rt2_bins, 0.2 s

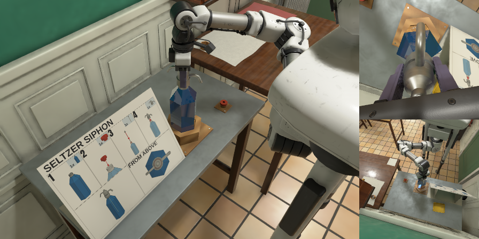R 641 7 1033, 0 0 -100, -72 69 0, 45. Base. Camera 72 531 1632, 52 -46 -72, -67 -74 -1

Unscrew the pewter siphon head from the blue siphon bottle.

0 128 128 128 129 127 129 109 128 128 128
